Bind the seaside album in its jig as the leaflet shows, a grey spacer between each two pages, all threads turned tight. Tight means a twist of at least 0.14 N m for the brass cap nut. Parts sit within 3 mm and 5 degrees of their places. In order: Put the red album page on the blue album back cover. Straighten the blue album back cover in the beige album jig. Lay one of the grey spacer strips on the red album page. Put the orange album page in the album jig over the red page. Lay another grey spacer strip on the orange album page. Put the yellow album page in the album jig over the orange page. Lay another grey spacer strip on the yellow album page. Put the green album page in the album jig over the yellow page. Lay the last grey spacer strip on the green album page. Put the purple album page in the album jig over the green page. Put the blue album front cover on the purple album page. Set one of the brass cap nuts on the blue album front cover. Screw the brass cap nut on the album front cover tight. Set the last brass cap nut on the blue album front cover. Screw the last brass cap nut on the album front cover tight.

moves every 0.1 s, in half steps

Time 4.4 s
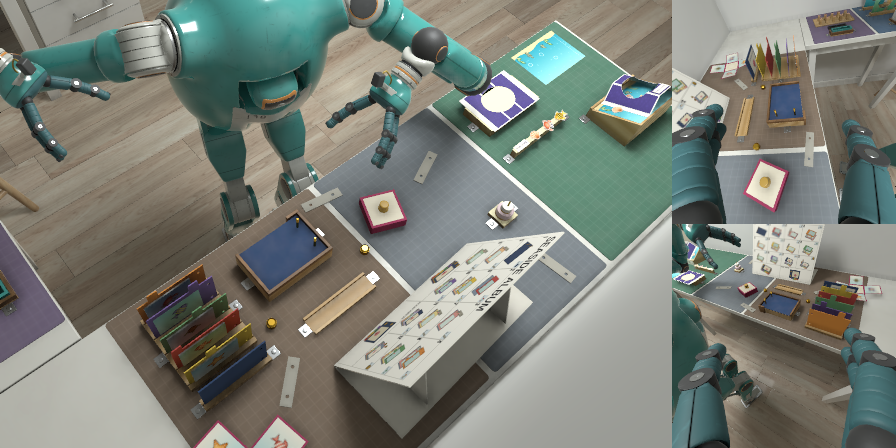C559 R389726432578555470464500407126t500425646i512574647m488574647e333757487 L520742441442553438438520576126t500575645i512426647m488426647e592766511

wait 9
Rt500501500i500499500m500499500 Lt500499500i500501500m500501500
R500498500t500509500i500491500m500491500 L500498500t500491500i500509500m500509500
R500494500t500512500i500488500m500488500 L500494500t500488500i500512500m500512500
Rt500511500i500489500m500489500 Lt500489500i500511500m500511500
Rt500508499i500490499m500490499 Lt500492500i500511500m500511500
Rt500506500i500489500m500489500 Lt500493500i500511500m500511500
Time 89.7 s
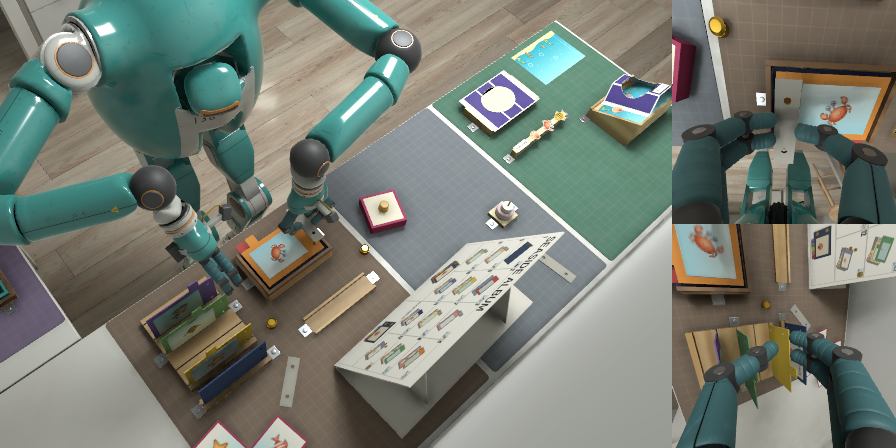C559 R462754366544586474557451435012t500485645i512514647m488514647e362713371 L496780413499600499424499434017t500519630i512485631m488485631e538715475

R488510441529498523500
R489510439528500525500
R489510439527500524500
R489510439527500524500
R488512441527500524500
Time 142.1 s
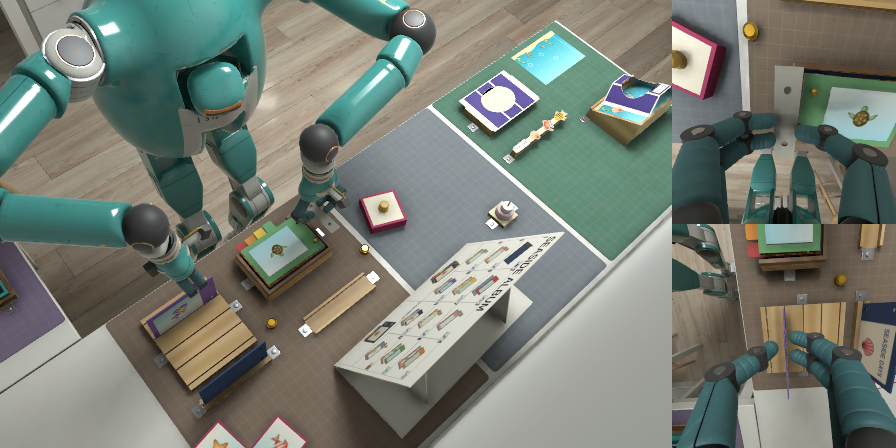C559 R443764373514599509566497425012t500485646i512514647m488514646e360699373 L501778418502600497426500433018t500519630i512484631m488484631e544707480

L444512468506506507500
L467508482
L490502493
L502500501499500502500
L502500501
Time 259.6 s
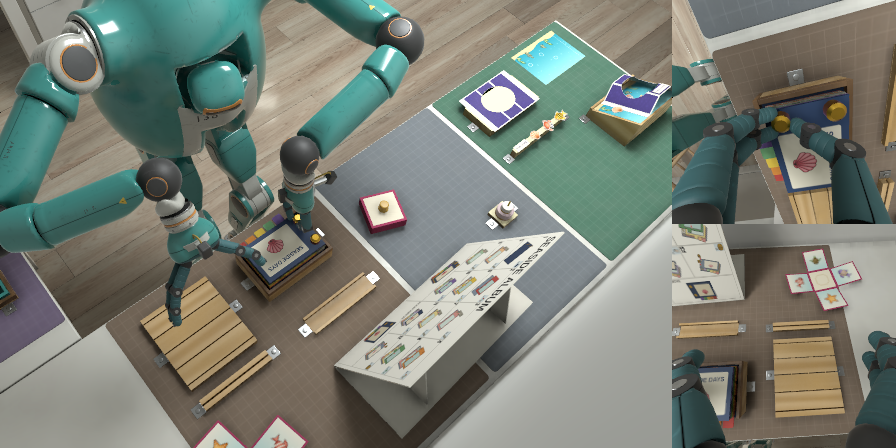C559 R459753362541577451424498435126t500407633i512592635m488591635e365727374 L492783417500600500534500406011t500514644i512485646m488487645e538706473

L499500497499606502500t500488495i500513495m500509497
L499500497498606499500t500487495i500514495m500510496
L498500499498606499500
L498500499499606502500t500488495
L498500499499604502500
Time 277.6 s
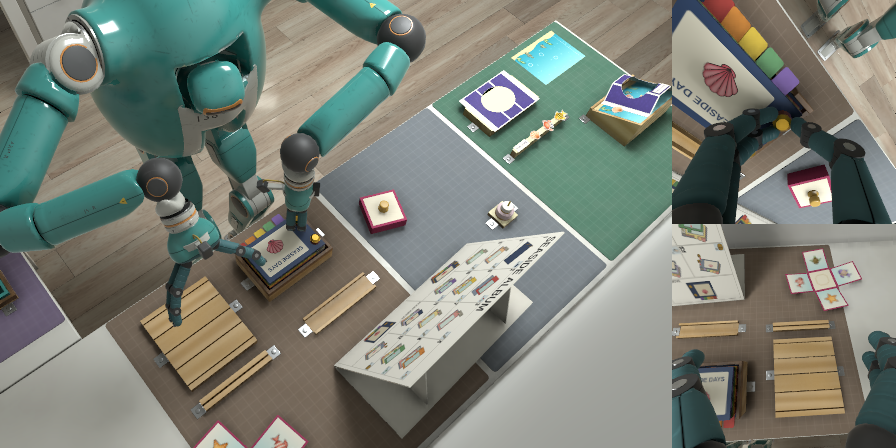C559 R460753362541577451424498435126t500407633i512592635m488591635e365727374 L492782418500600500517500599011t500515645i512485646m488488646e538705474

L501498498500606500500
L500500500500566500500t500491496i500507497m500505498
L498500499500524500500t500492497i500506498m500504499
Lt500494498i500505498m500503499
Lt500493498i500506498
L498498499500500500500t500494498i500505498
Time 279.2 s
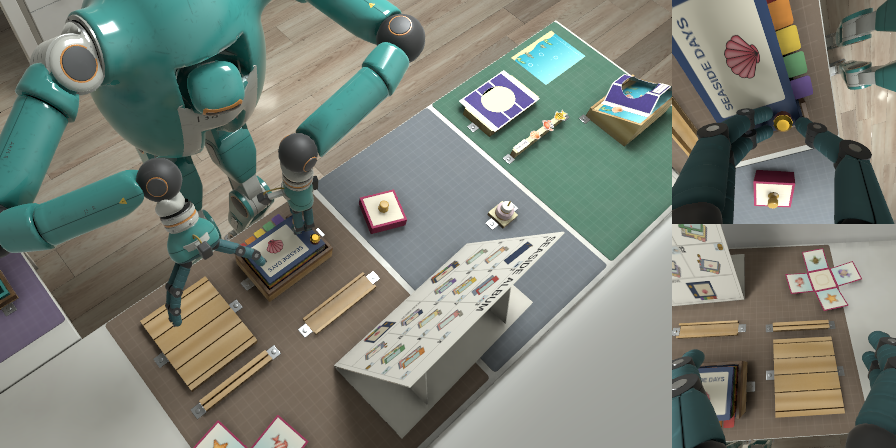C559 R459753362541577451424498435126t500407633i512592635m488591635e365727374 L491782418500600500455500589025t500522646i512479646m488480647e538705473

L498500499500386500500
L499500497501386498500
L499500497501388498500
L499500497500388500500
L499500497500386500500e498496499
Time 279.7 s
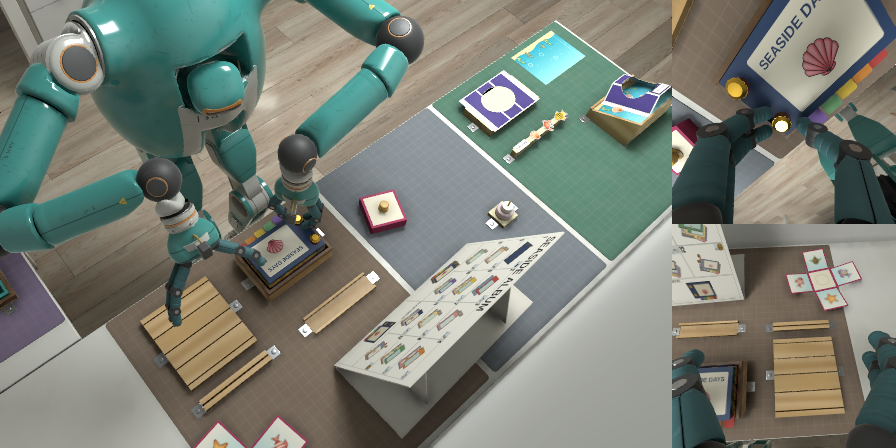C559 R459753362541577451424498435126t500407633i512592635m488591635e365727374 L491782417500600500400500506025t500522646i512479646m488480647e537706473

L499500497500386500500
L499500497501388498500
L501502498501388498500
L503500497501386498500
L503498499500386500500
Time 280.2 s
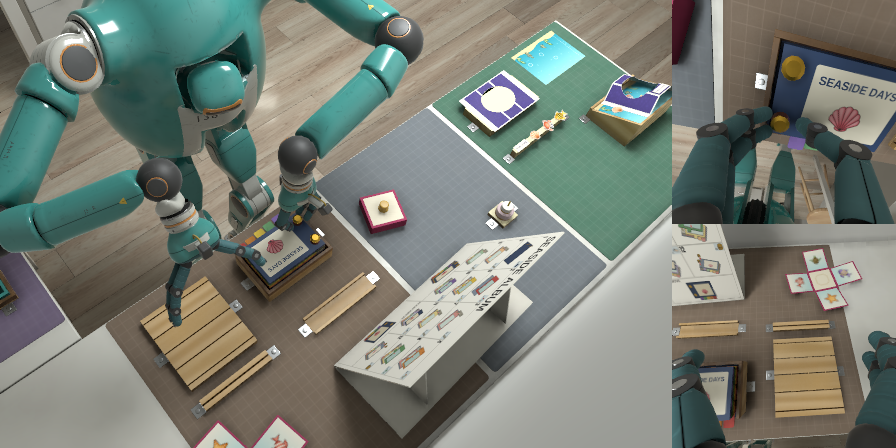C559 R459753362541577451424498435126t500407633i512592635m488591635e365727374 L491782417500600500445500416025t500522646i512479646m488480647e537705473

L503500499500388500500
L503500499501388498500
L503500499501386498500e498494499
L502500501500386500500
L504500502500386500500
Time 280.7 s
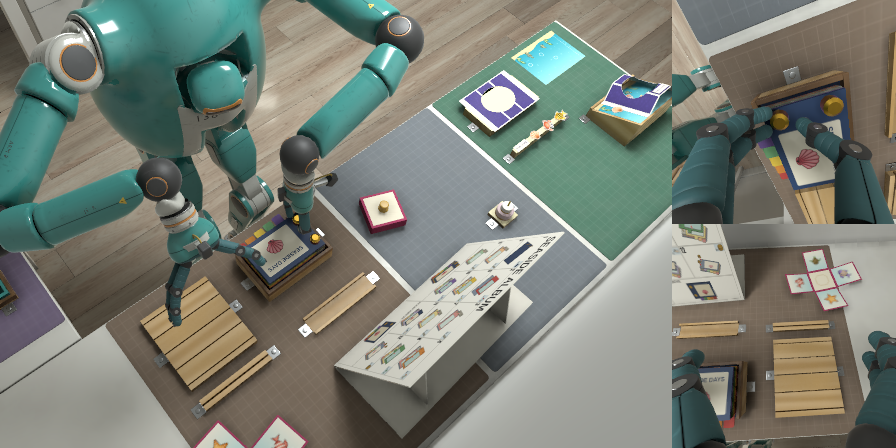C559 R459753362541577451424498435126t500407633i512592635m488591635e365727374 L492782417500600500545500411025t500522646i512479646m488480647e537705473

L503502503501388498500
L502500501501388498500
L501498503500386500500
L501500503500386500500
L501500503501388498500e500494500
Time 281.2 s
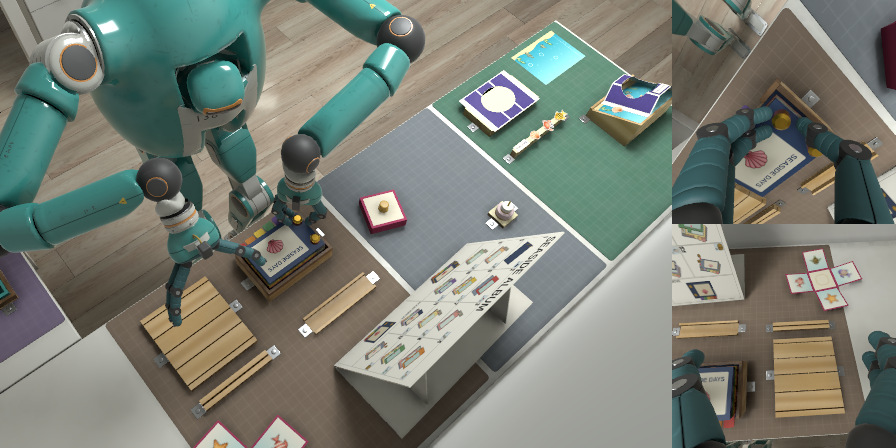C559 R460753362541577451424498435126t500407633i512592635m488591635e365727374 L492782417500600500600500494025t500522646i512479646m488480647e538706474

L499500502501388498500
L499500502500394500500
L499504502500432500500
L499506502
L500506500
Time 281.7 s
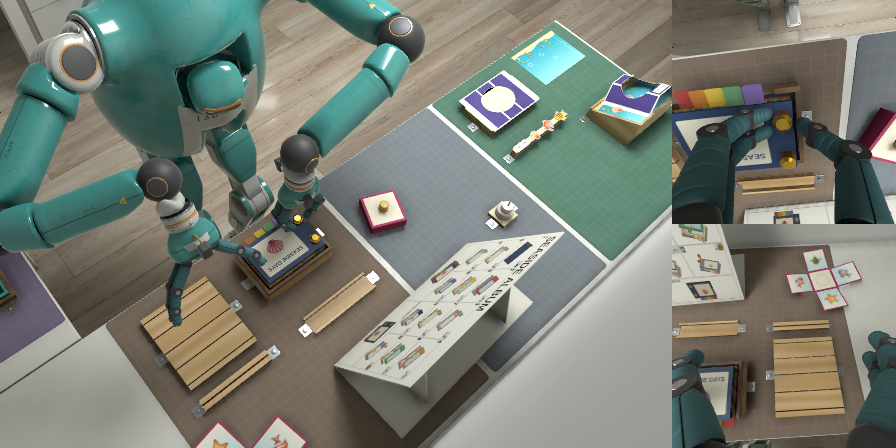C559 R460753362541577451424498435126t500407633i512592635m488591635e365727374 L492783418500600500585500553025t500522646i512479646m488480647e538706474

hold
Lm500499500
hold
Lt500496500i500503500m500503500
L501500503t500492500i500507501m500507501
L501498503500502500500t500493498i500504499m500504499
Lt500485494i500511496m500511496
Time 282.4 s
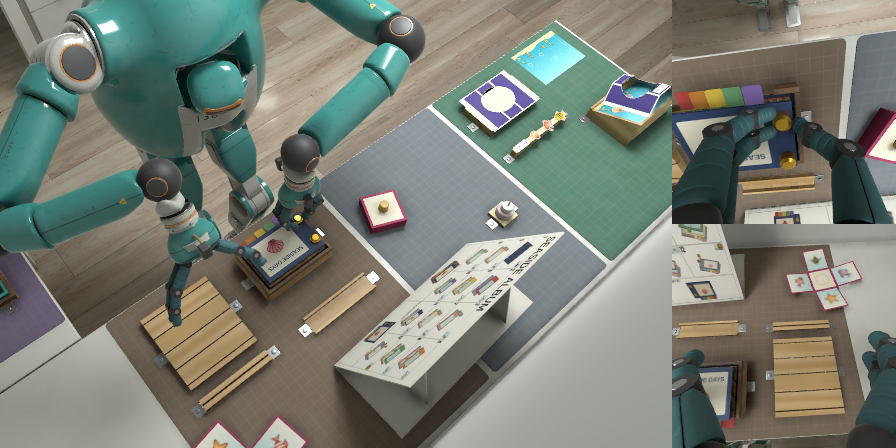C559 R460753362541577451424498435126t500407633i512592635m488591635e365727374 L492783418500600500585500552015t500516645i512483646m488485646e538706474

L500500500500504500500t500479489i500516493m500516493
Lt500479489i500518493m500516493
L499498497500510500500t500479489i500519492m500515494
L499498497500546500500t500485493i500516494m500508497
L501498498500584500500t500486494i500514495m500506498
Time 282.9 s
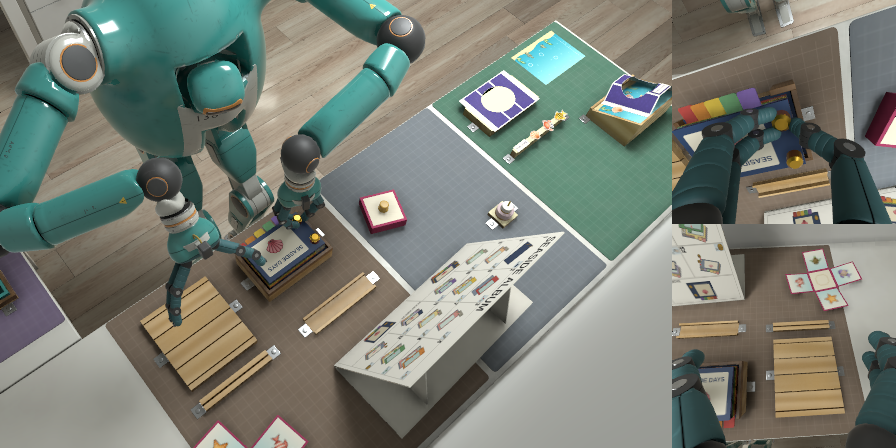C559 R460753362541577451424498435126t500407633i512592635m488591635e365727374 L492783418500600500595500530009t500514644i512484646m488489644e538706474

L501498498500602500500
L499498497500606500500
L499500497500606500500
L499500497500606500500e497494497
L499498497499606502500
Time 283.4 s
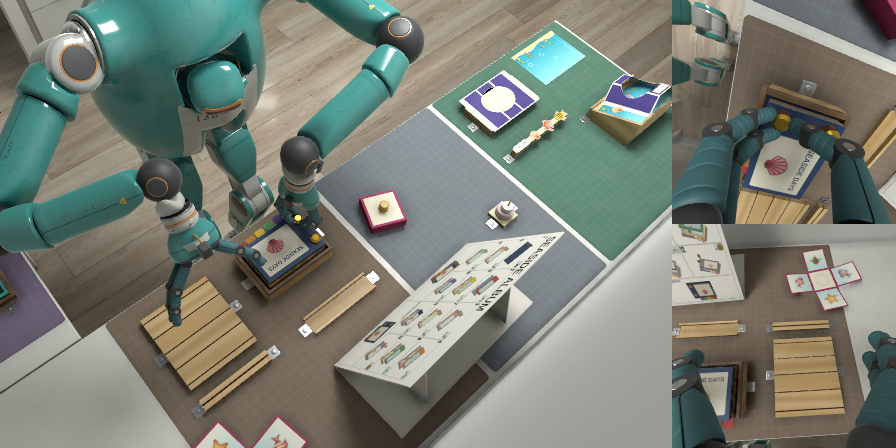C559 R459753362541577451424498435126t500407633i512592635m488591635e365727374 L492783417500600500578500438010t500514644i512484646m488489645e537706473

L499498497499606502500
L498500499500606500500
L498500499500600500500t500484493i500516494m500508497
L501498498500564500500t500482492i500518493m500510497
Lt500485493i500517494m500508497
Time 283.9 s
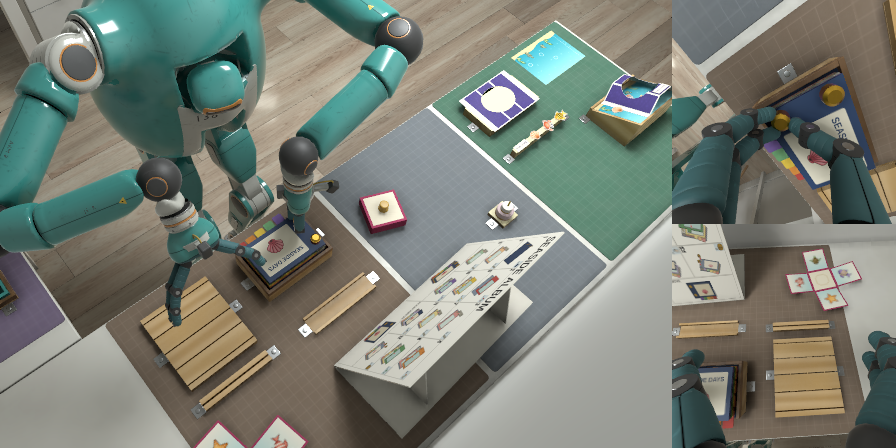C559 R459753362541577451424498435126t500407633i512592635m488591635e365727374 L492783417500600501513501401009t500513644i512484646m488489645e537706473

Lt500483492i500519493m500510496
Lt500480490i500521491m500512495
Lt500479489m500513494
L501500498498520499500i500523490
L501500498497558501500
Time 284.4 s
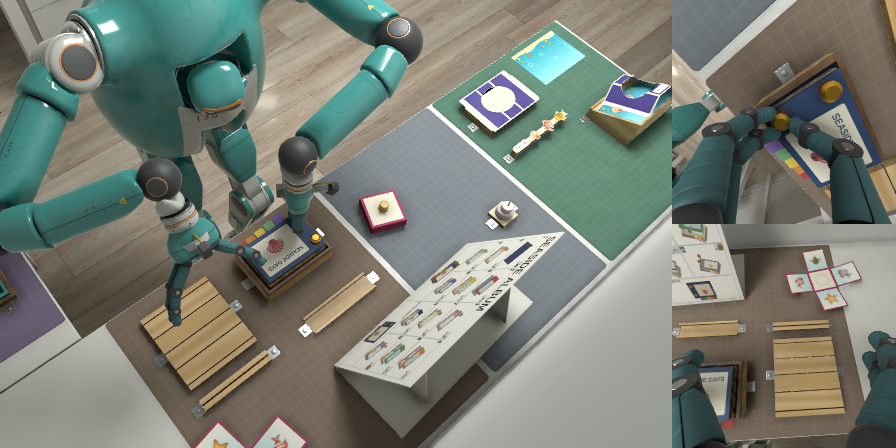C559 R459753362541577451424498435126t500407633i512592635m488591635e365727374 L491783417500600500501500400009t500513644i512483646m488489645e537706473

L501500498499564502500
L503500499500534500500
hold
L503500497498502499500
hold
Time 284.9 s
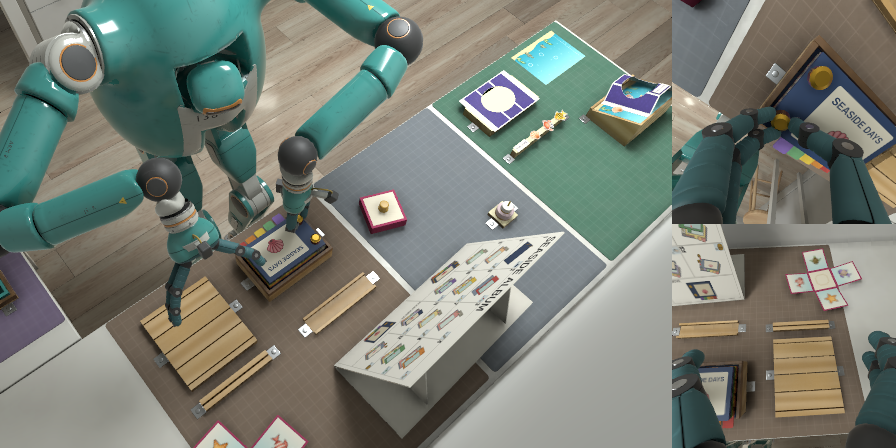C559 R459753362541577451424498435126t500407633i512592635m488591635e365727374 L491783417500600500477500403009t500513644i512483646m488490645e537706473

hold
L503498497t500483492i500519493m500510496
L503498497500500500500t500493498i500507498m500504499
L503498497500502500500t500501500i500499500m500499500
Lt500502500i500498500m500498500
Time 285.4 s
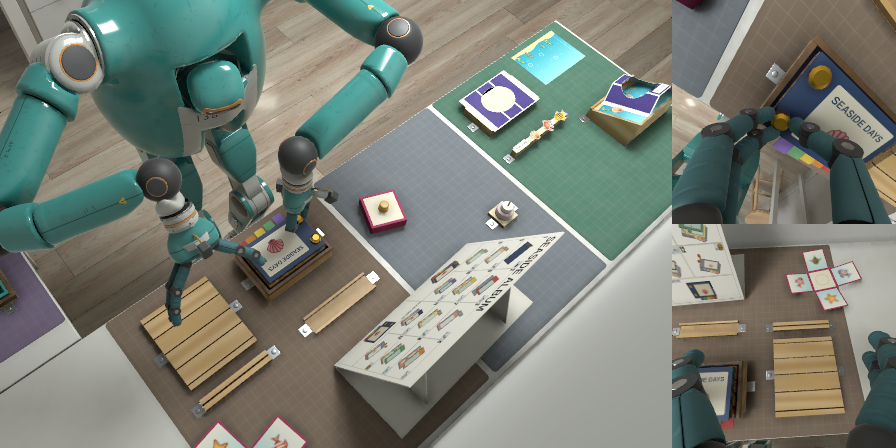C559 R459753362541577451424498435126t500407633i512592635m488591635e365727374 L491782417500600501476501403012t500514645i512482647m488488646e537706473

L502498496498502499500t500503500i500497500m500497500
L503498499498496499500t500504500i500497500m500497500
L504498500500456500500m500497500e502494501
L504500500500412500500i500498499
L504500500500392500500i500501499m500499499
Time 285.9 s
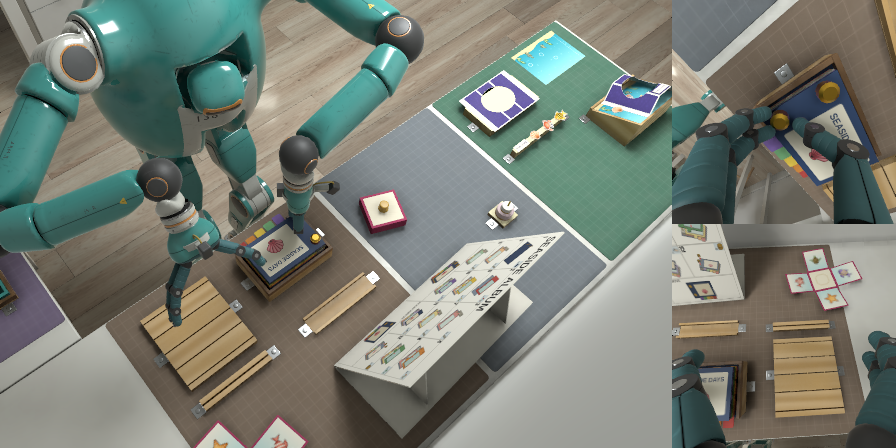C559 R460753362541577451424498435126t500407633i512592635m488591635e365727374 L492782417500600500517500402021t500518645i512478646m488483646e537705473

L502500501500398500500
L502500501500436500500
L500500500500476500500m500499500
L500500500t500502500i500500501m500498501
hold
Lt500502500m500498501
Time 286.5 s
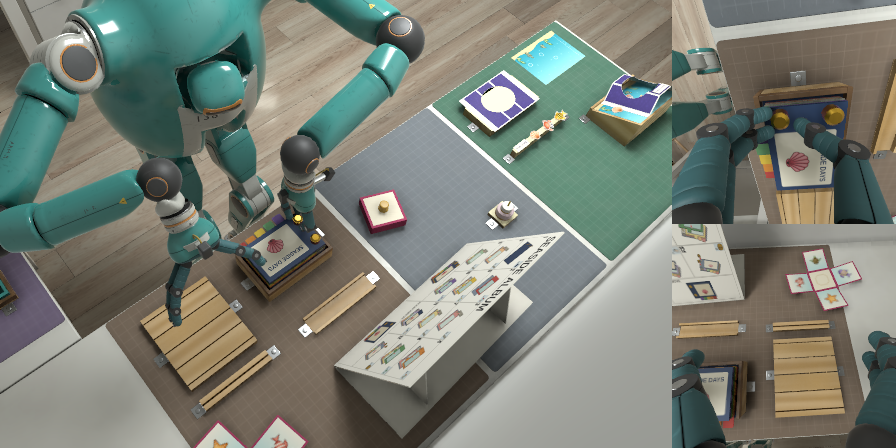C559 R459753362541577451424498435126t500407633i512592635m488591635e365727374 L492782417500600500553500416023t500520645i512479647m488481646e538705473

Lt500502501m500498501
Lm500498501
L502502501
hold
Lm500499500
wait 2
L498500499t500494500i500505500m500505500
L497502501500502500500
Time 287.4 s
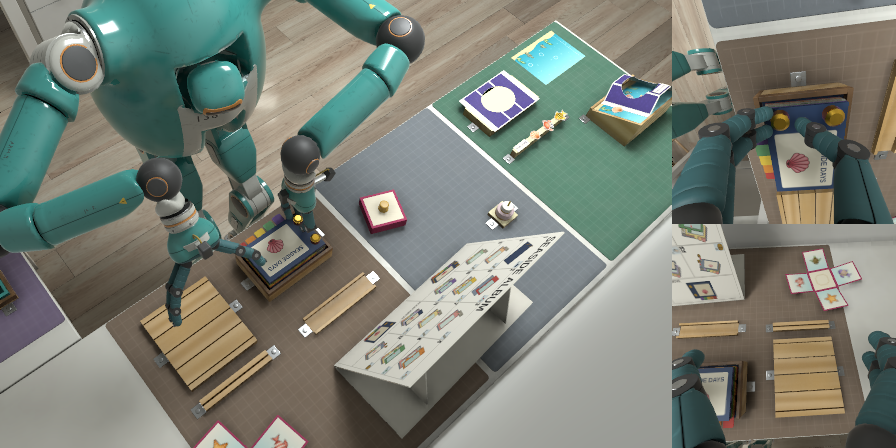C559 R459753362541577451424498435126t500407633i512592635m488591635e365727374 L492782417500600500553500415021t500519646i512481647m488481647e538706474

Lt500494500i500506500m500505500
L500502500500504500500t500494500i500500499m500505500
L500502500m500505500
L498502499500506500500t500495498i500506498m500504499
L497502501500528500500t500487493i500515495m500511495
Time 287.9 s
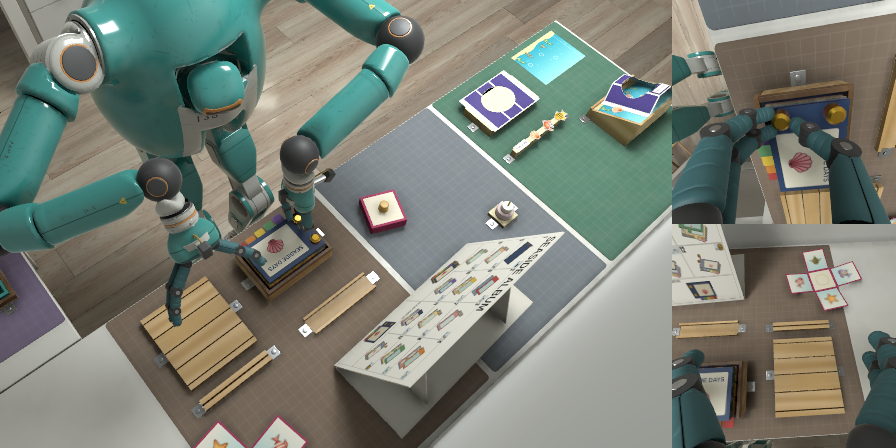C559 R459753362541577451424498435126t500407633i512592635m488591635e365727374 L492783417500600500550500414014t500514646i512482646m488485647e538706473

L497502501500546500500t500479488i500521492m500517492
L498500499500534500500t500483492i500516495m500512495
Lt500483491i500516494
L500500500500502500500t500482491i500517494m500512495
Lt500479489i500519492m500514493
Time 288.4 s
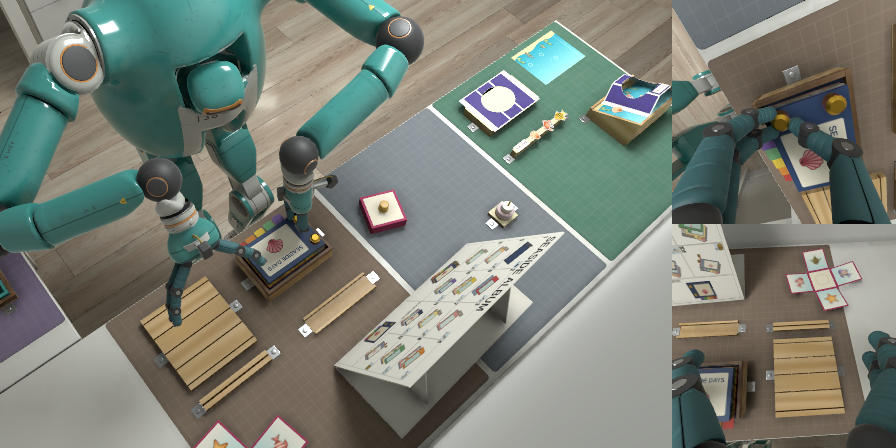C559 R460753362541577451424498435126t500407633i512592635m488591635e365727374 L492783417500600500530500405010t500513645i512484646m488487646e537706473

L500500500500508500500t500477488i500521492m500516493
L498500499500540500500
L498498499500568500500
L500500500500552500500i500521491
hold
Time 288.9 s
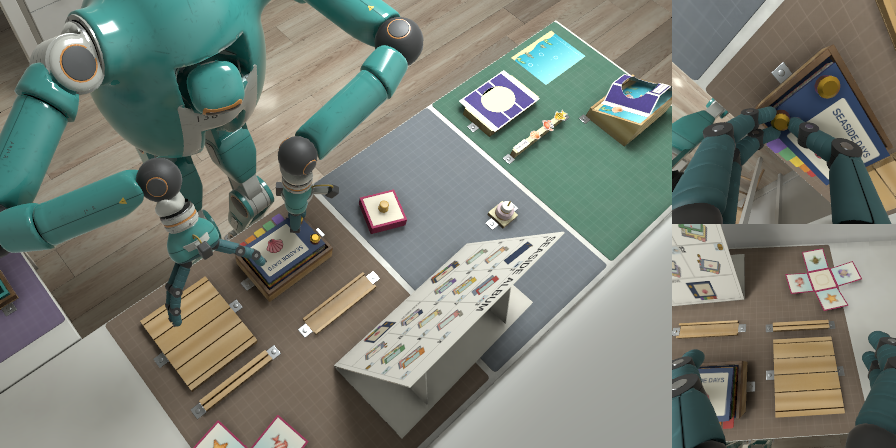C559 R459753362541577451424498435126t500407633i512592635m488591635e365727374 L491783417500600500496500400009t500512645i512484647m488489645e537706473

hold
hold
L500500500499540502500e500492500
L500500500499572502500
L500500500500554500500
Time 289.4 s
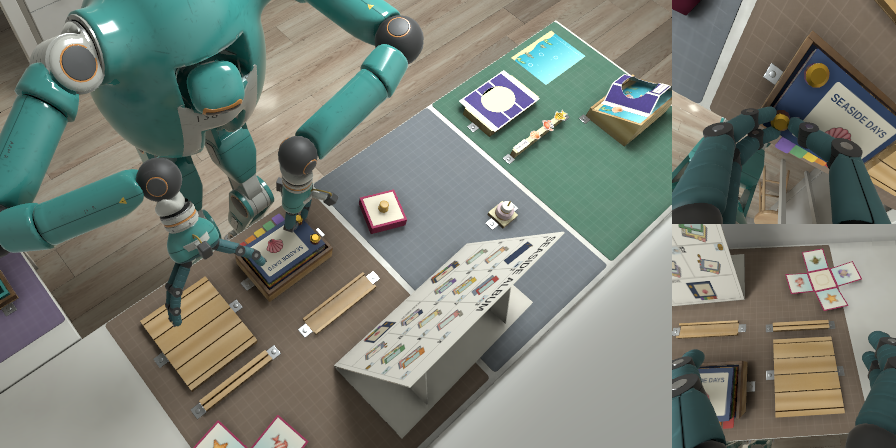C559 R459753362541577451424498435126t500407633i512592635m488591635e365727374 L491783417500600500465500406009t500512645i512484646m488489645e537705473

hold
L501500498500504500500
hold
L501498498498508499500
L501498498497540501500
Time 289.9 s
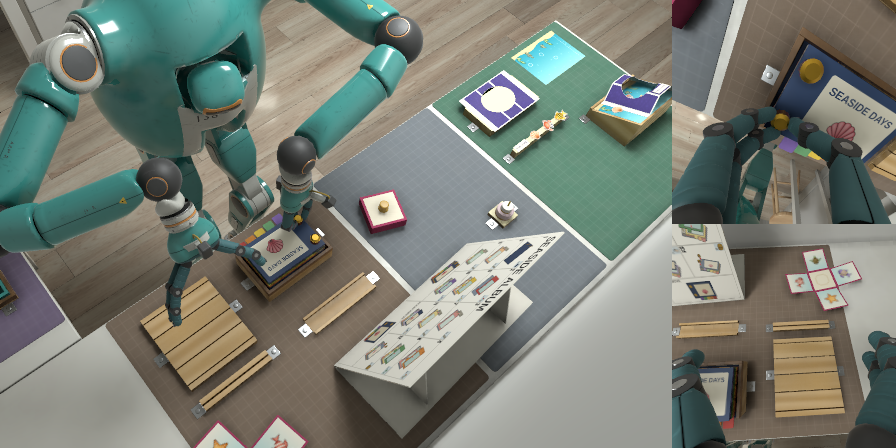C559 R459753362541577451424498435126t500407633i512592635m488591635e365727374 L491783417500600500460500408009t500512645i512484646m488489645e537705473

L500500500499568502500
L500500500499552502500
Lt500478488i500523490m500511495
L504500495500504500500
Lt500479489i500522491m500508496
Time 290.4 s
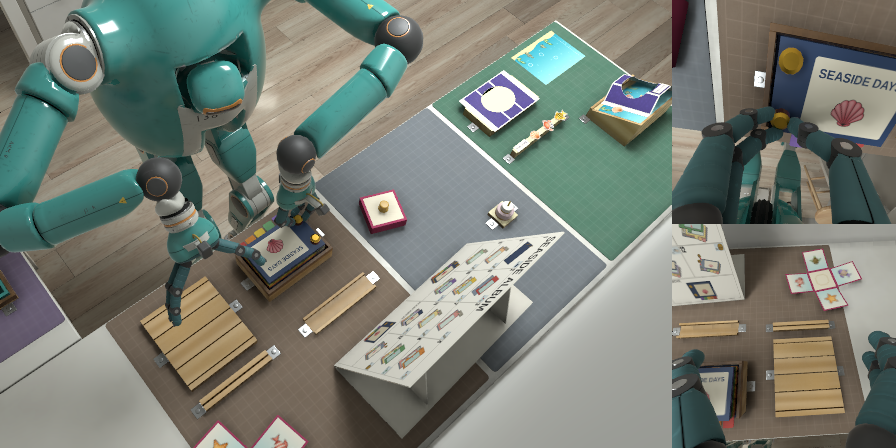C559 R459753362541577451424498435126t500407633i512592635m488591635e365727374 L490783418500600501432500426007t500512644i512483647m488492645e537705473

hold
Lt500484492i500517493m500506497
Lt500495498i500506498m500502499
Lt500501500i500499500m500499500
Lt500502500i500498500m500498500
Lt500503500i500498500m500497500
Lt500504500i500497500m500496500
Lt500515501i500489500m500483501
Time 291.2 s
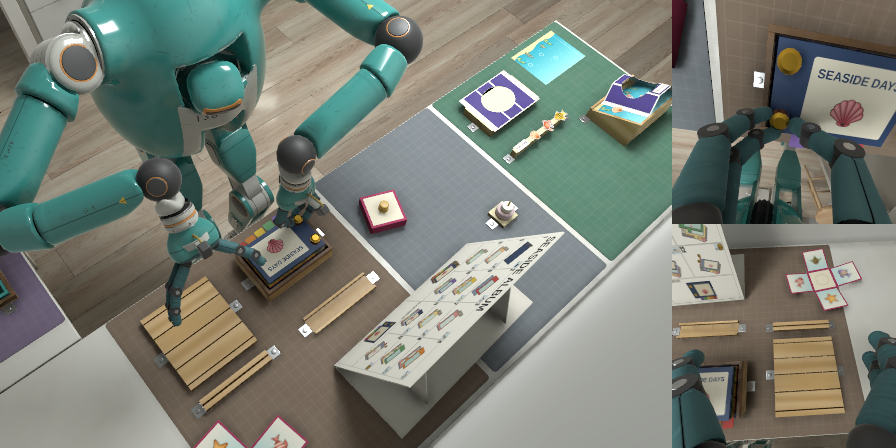C559 R459753362541577451424498435126t500407633i512592635m488591635e365727374 L490783417500600500432500427012t500514644i512479647m488489645e537705473

Lt500524501i500485500m500475501
Lt500518501i500490500m500474500
Lt500508500i500496500m500488500
Lm500499500
Lt500499500
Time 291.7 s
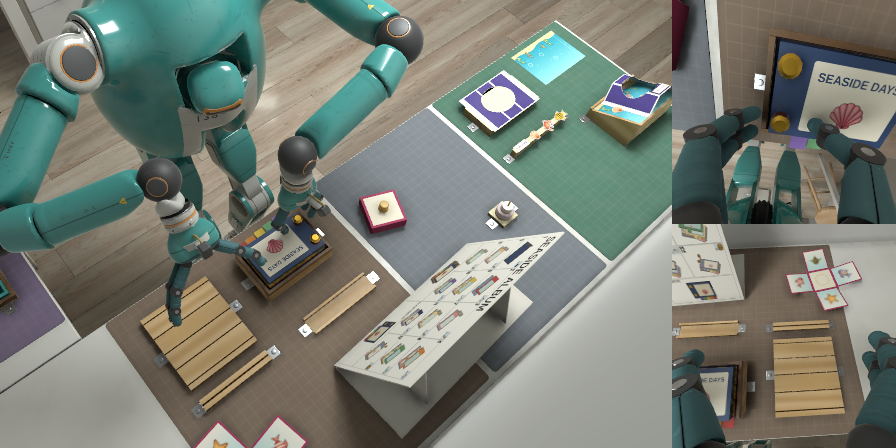C559 R459753362541577451424498435126t500407633i512592635m488591635e365727374 L491783417500600500432500426052t500535645i512467647m488464646e537705473

hold
hold
L499498502
hold
L500492500
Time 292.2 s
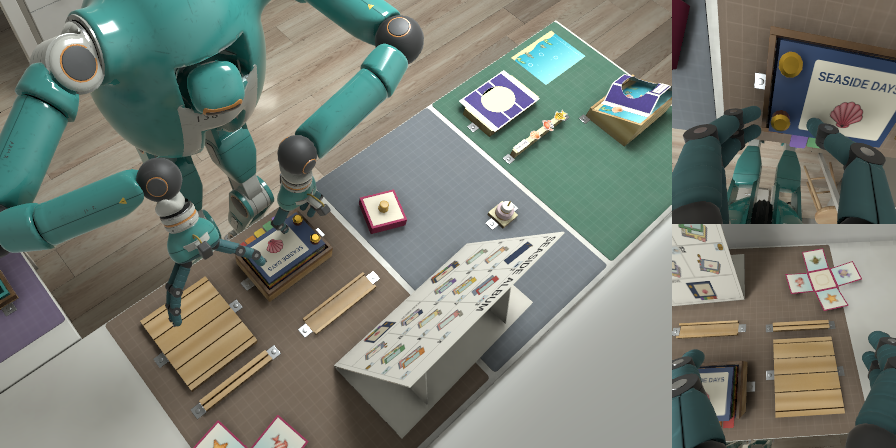C559 R459753362541577451424498435126t500407633i512592635m488591635e365727374 L491782417500600500432500426050t500534645i512467647m488466646e537705473

L501472498
L501452498496500498500
L505446498488500497500
L512450498477500497500
L515458495469500496500
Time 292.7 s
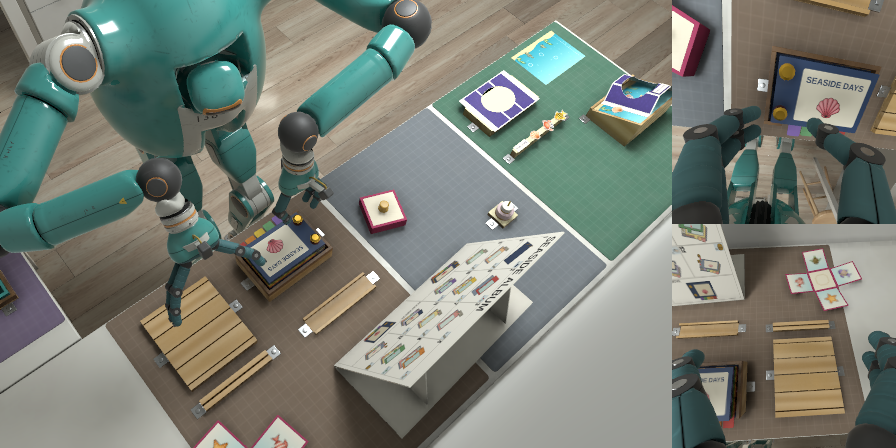C559 R459753362541577451424498435126t500407633i512592635m488591635e365727374 L492771417502600491432495427050t500534645i512467647m488466646e540698477

L518466494464500493500
L517472492464500493500
L517472492464500493500
L518474494464500493500
L518474494466500494500
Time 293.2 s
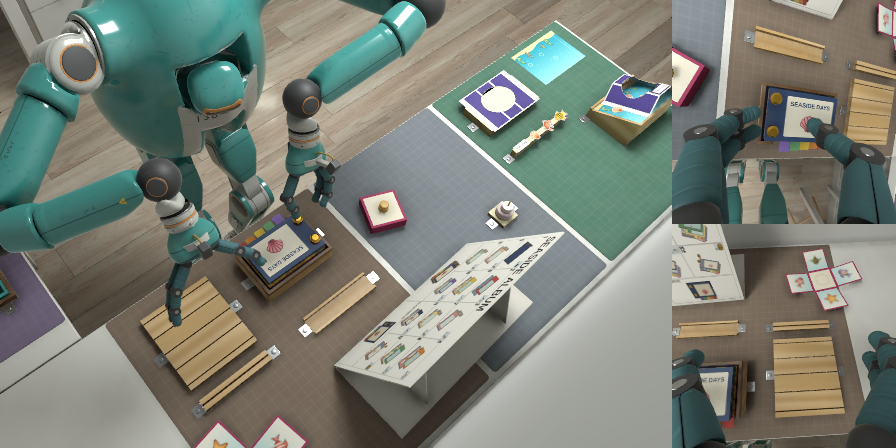C559 R459753362541577451424498435126t500407633i512592635m488591635e365727374 L497762414508589456431473433050t500534645i512467647m488466646e547695487

L513478495470500494500
L510484496476500494500e510500522
L505492498
L503496499496500500500
hold
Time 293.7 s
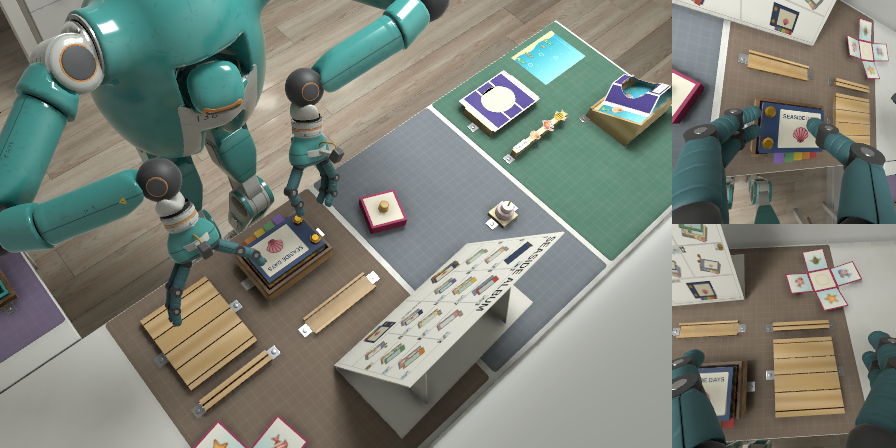C559 R459753362541577451424498435126t500407633i512592635m488591635e365727374 L499759413511582443430466437050t500534645i512467647m488466646e549695492

hold
hold
hold
hold
hold
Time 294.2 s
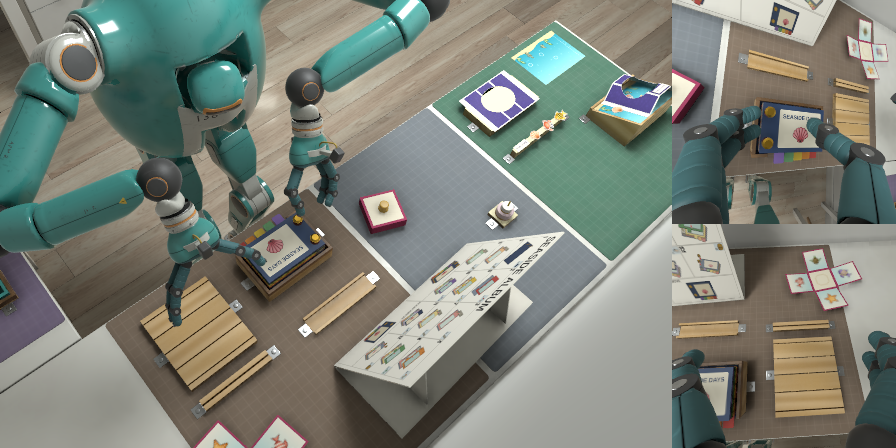C559 R459753362541577451424498435126t500407633i512592635m488591635e365727374 L499759413511582443430466437050t500534645i512467647m488466646e549695493

hold
hold
hold
hold
hold
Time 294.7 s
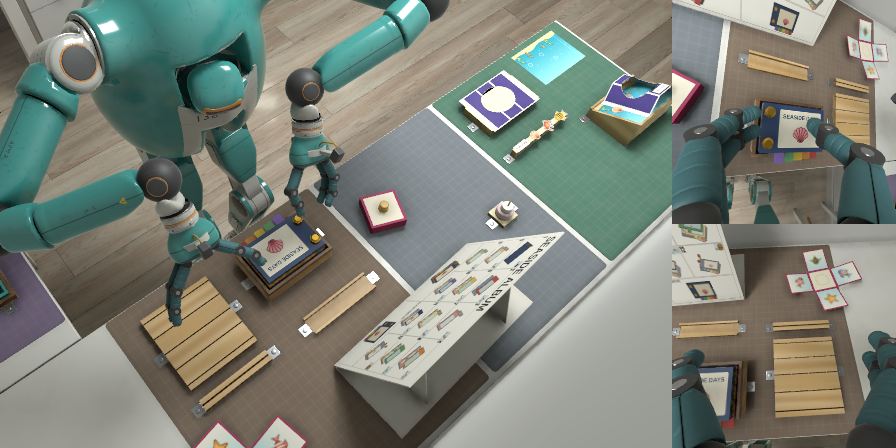C559 R460753362541577451424498435126t500407633i512592635m488591635e365727374 L499759413511582444430466437050t500534645i512467647m488466646e549695493

done
